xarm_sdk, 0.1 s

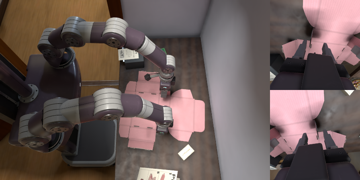R 532 -99 73, 1 8 -100, -13 -99 -9, 56. L 553 94 75, -2 -9 -100, -13 -99 9, 56. Base. Camera 468 -394 1119, -6 43 -90, 100 1 -6
right.set_servo_cartesian([532.1, -99.0, 72.9, -175.1, -0.1, -7.4])
right.set_gripper_position(509)
left.set_servo_cartesian([552.7, 93.7, 75.0, 174.7, 0.3, -7.3])
left.set_gripper_position(507)
base.move(0.0, 0.0, 0.0)

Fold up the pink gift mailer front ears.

right.set_servo_cartesian([496.6, -100.9, 85.2, -176.3, 0.6, -7.4])
right.set_gripper_position(582)
left.set_servo_cartesian([519.8, 104.4, 87.1, 175.9, 1.2, -7.4])
left.set_gripper_position(588)
base.move(0.2, -0.1, 0.0)
